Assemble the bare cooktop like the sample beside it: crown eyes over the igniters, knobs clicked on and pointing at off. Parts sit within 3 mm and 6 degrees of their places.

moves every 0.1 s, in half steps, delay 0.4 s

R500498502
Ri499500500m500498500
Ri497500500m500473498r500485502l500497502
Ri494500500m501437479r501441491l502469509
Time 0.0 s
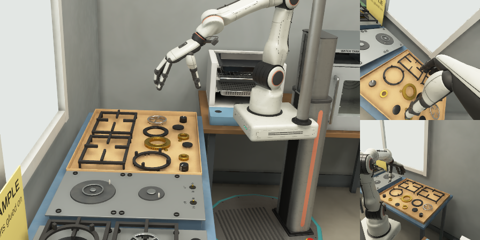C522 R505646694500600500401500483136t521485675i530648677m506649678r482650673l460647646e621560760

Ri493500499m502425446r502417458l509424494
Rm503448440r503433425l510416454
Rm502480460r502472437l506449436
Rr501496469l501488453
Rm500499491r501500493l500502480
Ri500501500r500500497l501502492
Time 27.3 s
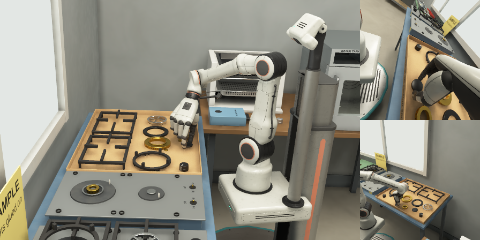C522 R518716705500600500457500410023t521535676i521597678m509561596r486557586l470557578e592615667

R473434480500506500500m500502498r499502498l500501498
R453438459500514500500
R438454438500522500500
R431468427500526500500m500501499r500502499
R428478421498528502500
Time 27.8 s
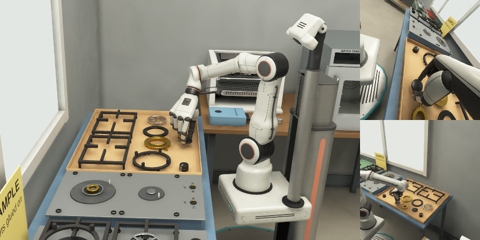C522 R516709704500600500456500410023t521535676i521597678m509562591r486559581l469559574e593615665

R428484417498532504500
R430488417498532504500
R430490415498534506500
R432492414498534506500
R436492414498534506500
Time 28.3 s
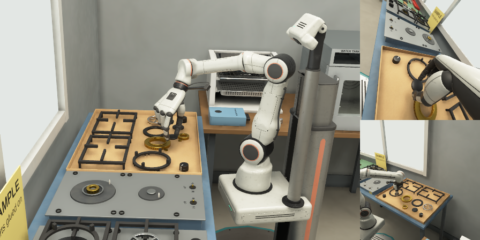C522 R498699686502600501437502423024t521535676i521597678m509564589r486561580l469560572e600616663

R436494416498534506500
R438496416498532504500
R442496420498532504500
R445496422498532506500
R447496423498530506500
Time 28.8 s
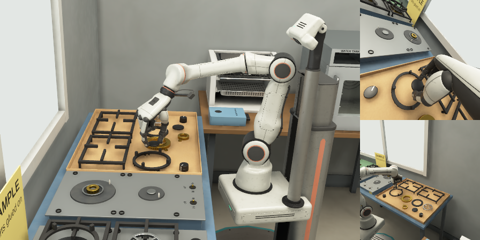C522 R479697663502600501416502446024t521535676i521597678m509564589r486561579l469560572e604616668

R447498421500530504500
R444498420500530504500
R444498420498532504500
R444500416498534502500
R444500410500536502500
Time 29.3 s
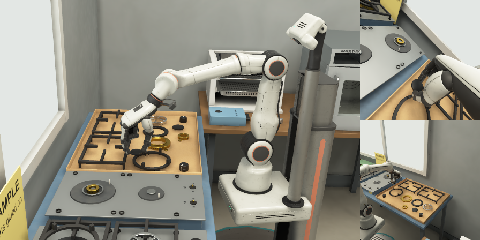C522 R464696641501600500403501474024t521535676i521597678m509564589r486561579l469560572e595615672

R444500410500536502500
R446500407500536502500
R450502411500536502500
R452502411500538502500
R458502415500536502500
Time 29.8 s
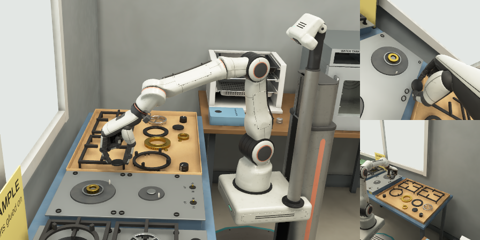C522 R448696617501600500400501506024t521535676i521597678m509564589r486561579l469560572e576615666

R467504422500532502500
R482506439500526502500
R497510462500518500500
R505508482498508500500
R504502496498502500500
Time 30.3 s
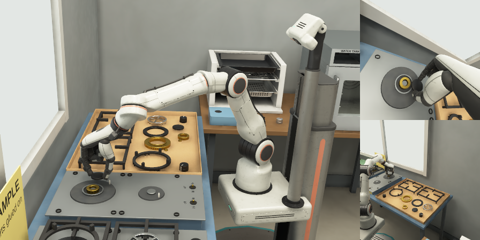C522 R434697593500600500409500541024t521535676i521597678m509564589r486561579l469560572e553626646

hold
hold
hold
hold
hold
R502496504
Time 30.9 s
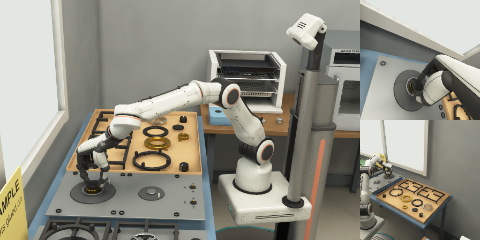C522 R433699585500600500414500551024t521535676i521597678m509564589r486561579l469560572e546633637

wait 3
R500498502
R498502502
R496504502
R498506502
R500504502
R502504502
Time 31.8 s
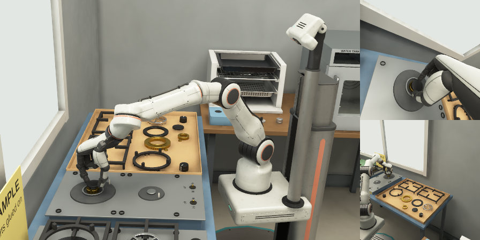C522 R433699585500600500414500551024t521535676i521597678m509564589r486561579l469560572e546633637

R502506502
R502506502
R502502502
R502502502
hold
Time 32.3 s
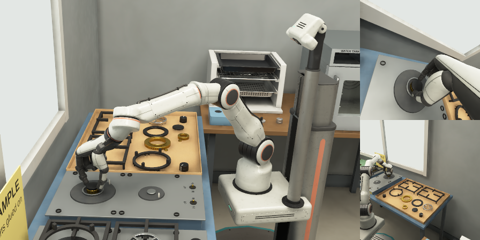C522 R432701585500600500414500551024t521535676i521597678m509564589r486561579l469560572e545634637

hold
R502498502
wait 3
R502498502
hold
hold
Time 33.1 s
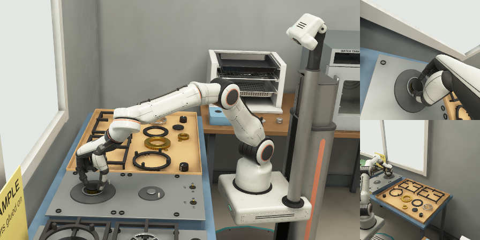C522 R433702585500600500414500551024t521535676i521597678m509564589r486561579l469560572e545633637

hold
Rt500508499i501492499
Rt500502500i500498500
Rt500499500i500501500
Rt500499500i500501500
Rt500498500i500502500
Rt500498500i500502500r501500500l499500500
Rt500494500i500507500m500499503r501499502l500499502
Ri500508499m500498509r501496505l501497504
Ri501506499m500497511r499497509l502497508
Ri500501500m499499510r499499506l501499505
R502494504i500499500m499500507r499499504l500500502
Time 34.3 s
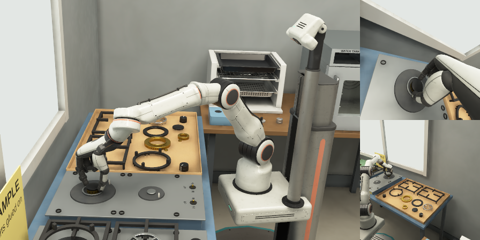C522 R433702585500600500414500551028t521532677i521600678m509564589r486561579l468560572e545633637

R505486514500504500500r500500503l500500502
R512478529500510500500t500496500i500503500m500500502r500500503
R522478553500518500500t500491500i500509500r500500503l501500502
R531484574500526500500t500486500i500513500m500500501r500500503l501500502
R538488590500532500500t500484500i500516500l500500502
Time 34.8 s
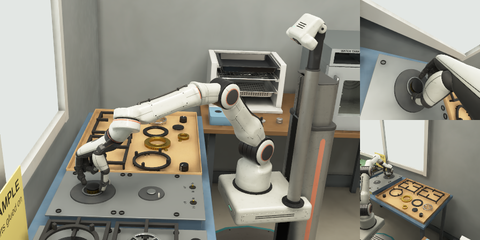C522 R433702585500600500414500551036t521527677i521607678m509562603r486558588l469557580e545633637

R541492597500534500500t500483500i500516500
R543494599502536498500t500483500i500516500l500499501
R541496599502536498500t500483500i500516500l501499501
R541498597502536498500t500487500i500512500
R543498599504536498500
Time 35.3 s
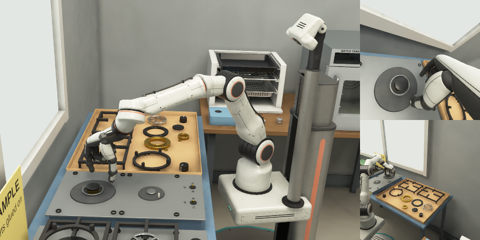C522 R439697601499600499426500567057t521513677i521621678m509562605r486557593l470556583e551627644

R543498599504536498500
R541498599502536498500
R541498601502536498500
R541500599502536498500
R543502599502538498500
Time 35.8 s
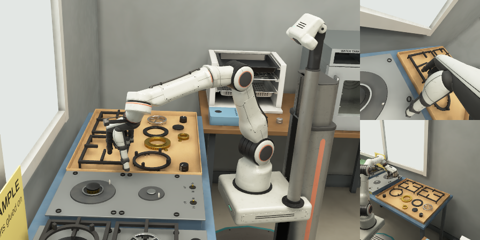C522 R450697628499600499452500588093t521488676i521643678m509562605r486558593l470555584e560621654

R543502599502536498500
R541502599502536498500
R541504599502536498500
R541506597504536496500
R541506597504536498500
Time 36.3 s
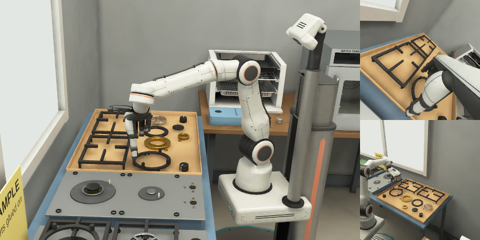C522 R461697654499600499484501599092t521489676i521642678m509562605r486558593l470555584e567617662

R541510597502536498500
R541512599502536498500
R541520595502536498500
R538528590502534498500
R529544570502526498500
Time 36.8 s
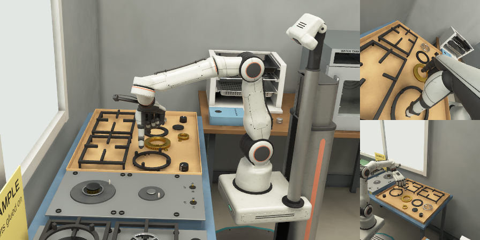C522 R473698681499600499518501598092t521488676i521642678m509562605r486558593l470555584e572616668

R519554549504516500500
R510552525504508500500
R505538508
R502518500
R502504500
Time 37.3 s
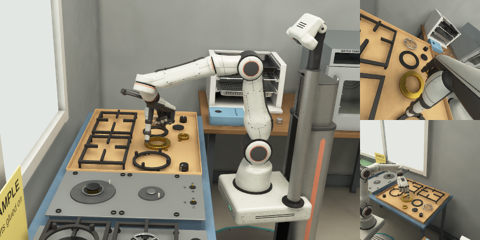C522 R483706705500600498547502588092t521488676i521642678m509562605r486558593l470555584e572616671

hold
hold
hold
hold
R500500498
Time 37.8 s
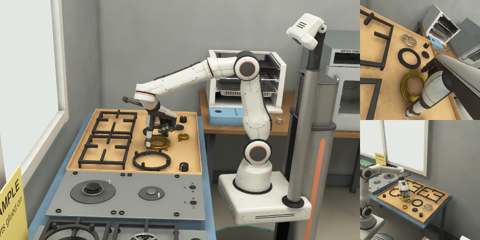C522 R484714708500600500550500587092t521488676i521642678m509562605r486558593l470555584e570616672

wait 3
R500506504500502500500
R498512506
R500514506
R502512502
hold
R500502500i500502499
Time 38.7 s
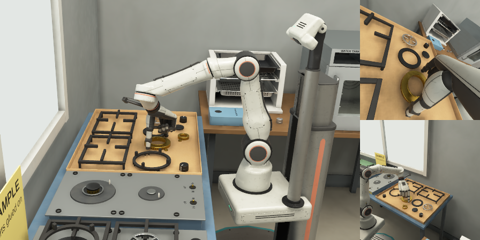C522 R484715708500600500550500586092t521488676i521642678m509562605r486558593l470555584e569617672

hold
Rt500506501i500498500
hold
hold
Rt501505500
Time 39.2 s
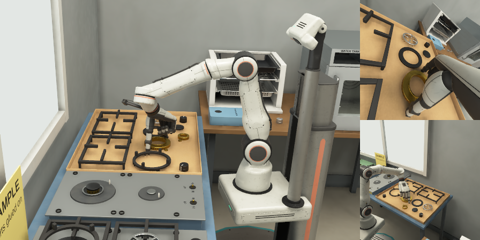C522 R484717709500600501550500586092t521488676i521642678m509562605r486558593l470555584e568617672

Ri501501499
Rt500505500
Rt500506500i500501499
Rt500507500i500501499
Rt500507501
Rt500504501i500505499
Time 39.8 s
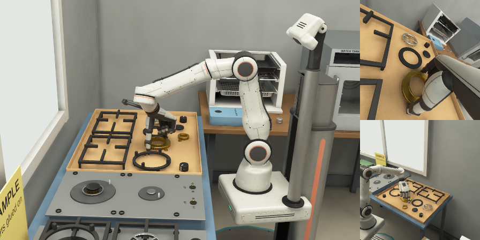C522 R484717709500600501550499586083t521496676i521638679m509562605r486558593l470555584e568617672

Rt501513502i501495501m500500498r500500498l500500499
Rt501523502i501485503m500500495r500500496l501500496
Rt501529501i501477504r500500496l501501496
Rm500500495r500500496l501501496
Rm501500496r500500496l501501496
Rm501500496r500501496
Rm500500496r500501496l500501497
Rm500500496r500501496l500501497
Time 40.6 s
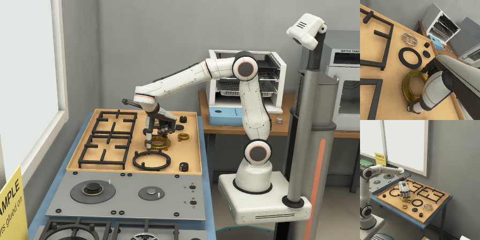C522 R484717709500600500550500586078t521499677i521636680m509562601r486557590l470556581e568617672

Rm500500496r499501496l500501497
R502494500m500501496r499501497l500501497
R502472500
R498444494500498500500m500502498r500502498l500501499
R495422482498494500500
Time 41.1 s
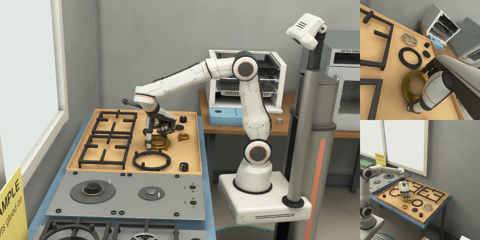C522 R484717709500600500550500586078t521500677i521636680m509562594r486558584l470558575e568617672

R485428461498486500500t501516499i501488499m500501499r500502499
R476442436500474500500t501512497i501489496
R469460420500468500500t499495499i499527495m500498516r500497514l501496512
R480480445500478500500t499497500i499526497r500496514
R493494480t499500501i499513498
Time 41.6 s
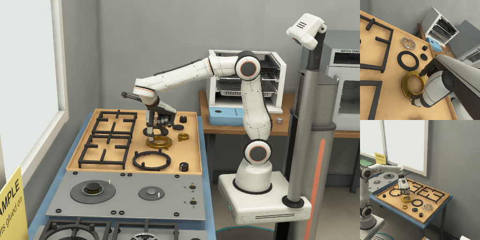C522 R483706707500600500549500587045t522524678i522617683m509564590r486560580l469559572e571616672

Rt500503500i500500499
R502498502500500500500t500504500i500497500
R502496500t500503500i500496500
R500490500t500501500i500496500
R500484500t500479500i500493500
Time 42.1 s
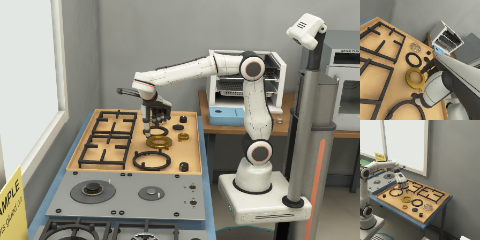C522 R477697693500600501531499595048t522528677i521633678m509562605r486557593l470555584e573616669

R502488500t500472500i500500499
Rt500472500i500507500
Rt500479500i500514500
Rt500483500i500515500
Ri500510499
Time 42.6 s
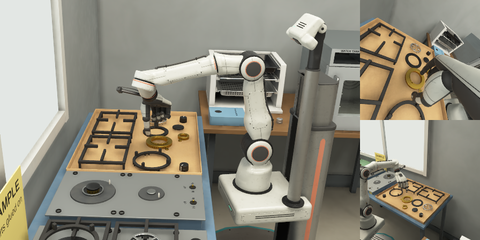C522 R477695693500600501531499595046t522527677i521626678m509562605r486557594l470555584e573616669

hold
hold
Ri500503499
hold
hold
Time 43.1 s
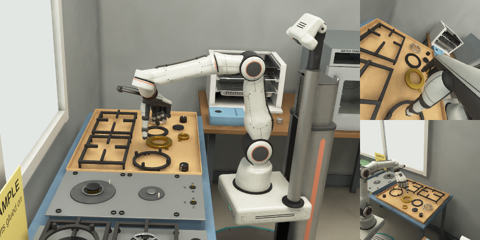C522 R477695693500600501531499595093t522489677i521644678m509562605r486557594l470555584e573616669

R505514510500502500500
R509530521500506500500
R517542537498512500500
R521546551498516500500
R526540558500520500500
R526530558500520502500
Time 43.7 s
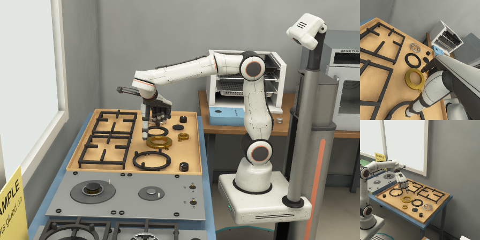C522 R478697695500600501532499595092t522488676i521641679m509562605r486557594l470555584e573616670

R521524545500514502500
R514524529500510500500
R507526514
R502526506
R502516500
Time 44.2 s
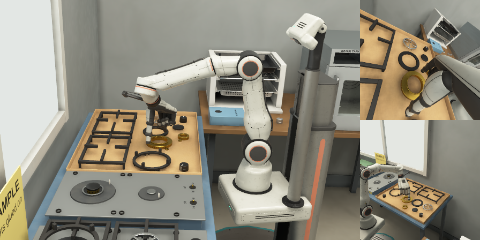C522 R484708709500600499547501588092t522488676i521641679m509562605r486557594l470555584e572616672

hold
hold
hold
R500508500
R500516500500502500500
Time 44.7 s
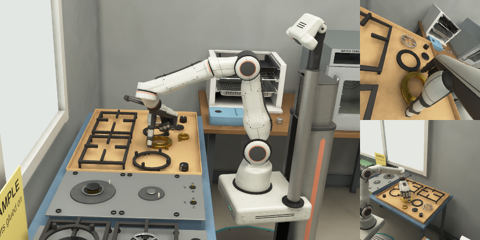C522 R485714711500600500550500587092t522488676i521641679m509562605r486557594l470555584e570616672

R502516500
R502510500
R502506500
Ri500504499
Ri500504499
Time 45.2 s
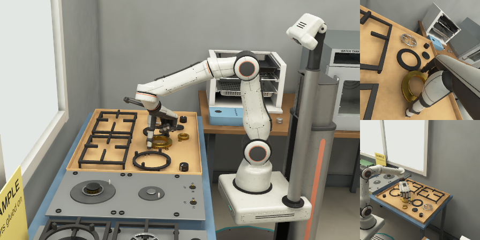C522 R485717711500600500551500586092t522489676i521641678m509562605r486557594l470555584e569616672

Rt500503500i500501499
Rt500505500i500496500
Rt500505500i500494500
Rt500506500i500492501
Rt500506500i500492501
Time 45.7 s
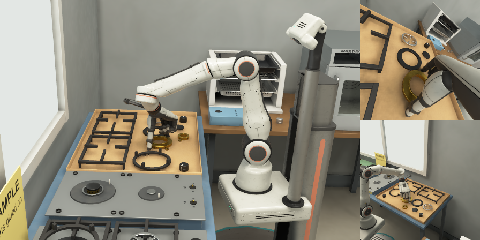C522 R485717711500600500550500586093t522489677i521644678m509562605r486557594l470555584e569616672

Rt499506500i500491501
Rt500507501
Rt500502501i501492501
Ri501492501
hold
Rt500499500i500493501
Ri500492501
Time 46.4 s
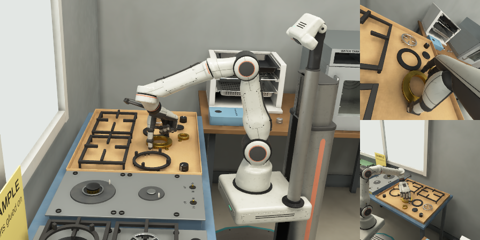C522 R485717711500600500550500586081t521497676i521636677m509562605r486557594l470555584e569616672

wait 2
Rt500505501i501493501
Rt500515502i501483502m500500496r500501496l501501497
Rt501525501i502473501r500500496l501501496
Rt501526501i502471501m500500495r500500496
Rm500500495r500500496l501501496
Rt501525501r500500496
Rm500500496r500501496l500501497
Rm500500496r500501496l500501497
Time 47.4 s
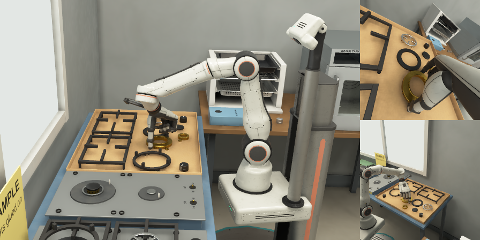C522 R485717711500600501550499586077t521499677i521633678m509562601r486557590l470556581e569616672

hold
R502502500m500500496r499501496l500501497
R502484500
R500460498m500501497r500501497l500501498
R497434492500496502500m500502498r500502498
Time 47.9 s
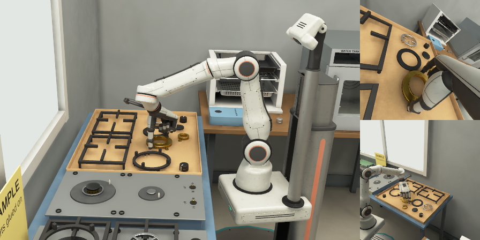C522 R485717711500600501550499586077t521499677i521632678m509562594r486558584l470558576e569616672

R493418478500492500500
R483428453500482500500
R471448428500470500500
R466466416500466500500
R464474414498464500500
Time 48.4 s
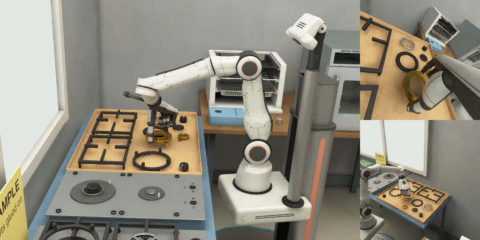C522 R485705709500600500548500588078t522499677i521632678m509564590r486560580l469559573e573616672

R466482414498464500500
R466488414498464500500
R464490414498464502500
R464490414498464502500
R466492414498464502500
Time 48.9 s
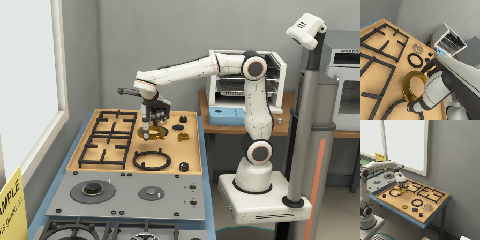C522 R476696690500600501522499598078t522499677i521632678m509564590r486560580l469559573e575615669

R466492414496464502500
R466494414496464500500
R464494414498464502500
R464494416498464502500
R464494414496464502500
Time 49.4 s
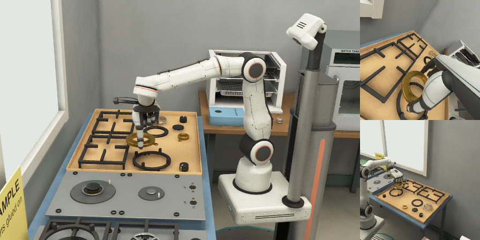C522 R466694665500600501488499599078t522499677i521632678m509564590r486560580l469559573e572616666

R464494414496464502500
R464496414498464502500
R464496416498464502500
R464496414496464502500
R464496414496464502500
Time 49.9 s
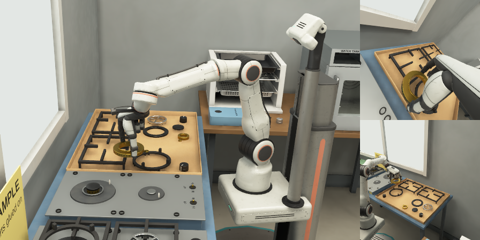C522 R455693639501600501452499588078t522499677i521632678m509564590r486560580l469559573e566618659

R464496414496464502500
R464498416496464502500
R464498414496462502500
R464498416496464502500
R464500416496464502500
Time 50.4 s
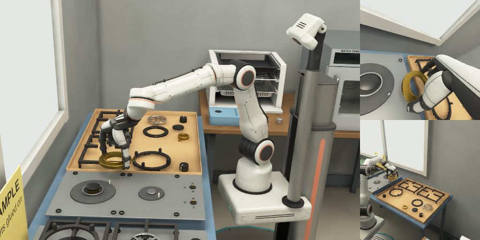C522 R446693617501600502428499569078t522499677i521632678m509564590r486560580l469559573e561620654

R467504424496468502500
R472508436496472504500
R481512455496480504500
R488516475496488502500
R493510492
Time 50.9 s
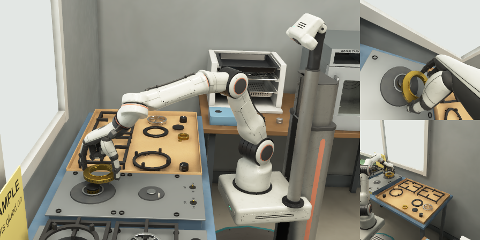C522 R437695593501600501409500541078t522499677i522632678m509564590r486560580l469559573e553626645

hold
hold
hold
hold
hold
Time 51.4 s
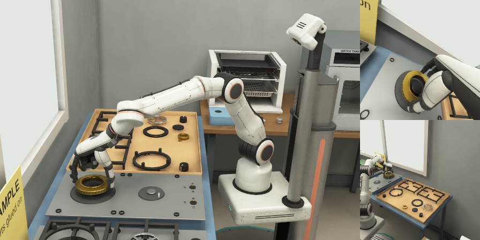C522 R433699584500600501404500528078t522499677i522632678m509564590r486560580l469559573e549629641

R500494504
hold
R502494504
hold
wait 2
R500496504
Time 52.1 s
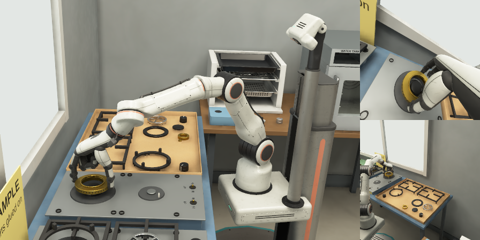C522 R432699584500600500404500528078t522499677i522632678m509564590r486560580l469559573e549629642

R500500504500502500500
R502504504
R502506502
R502504502
R502504502
R502504504
R502504504
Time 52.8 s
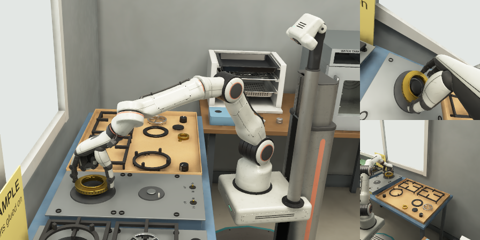C522 R432700585500600500404500529078t522499677i522632678m509564590r486560580l469559573e549629642

R502504502
R500504502
R500504502
R502504502
R502504502
